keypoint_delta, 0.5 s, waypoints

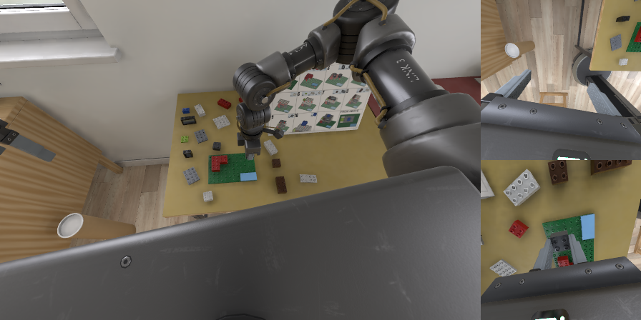R 35 543 313, 0 100 0, 11 0 -99, 31. L -466 304 177, 0 100 0, 99 0 -12, 110. Camera 625, 0 89 46, 100 0 0

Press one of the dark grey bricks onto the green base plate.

R444520491501500486496501515 L500500500501500500501501500
